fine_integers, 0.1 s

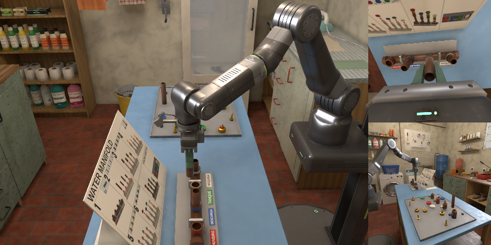R 611 287 166, -1 0 -100, 1 -100 0, 24. Base. Camera 602 1077 791, 2 -85 -52, -100 -1 -3
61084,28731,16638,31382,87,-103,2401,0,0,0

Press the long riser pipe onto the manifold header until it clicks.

61850,28798,16133,31390,91,1,0,-2,-6,-5
